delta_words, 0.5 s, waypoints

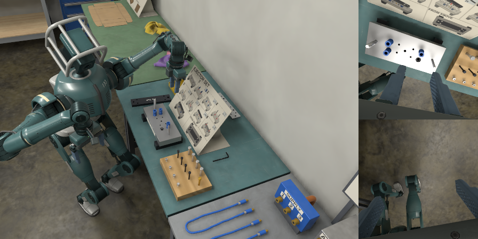R -315 893 752, 0 100 0, -61 0 -79, 110. L 16 833 1115, -3 100 -2, 48 0 -88, 38. Base. Camera 1140, 3 68 73, 100 -5 0

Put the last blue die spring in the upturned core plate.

R right 0 L right 116 down 2 away 161 tipnear 7 ccw 28 tipleft 8 B500500500
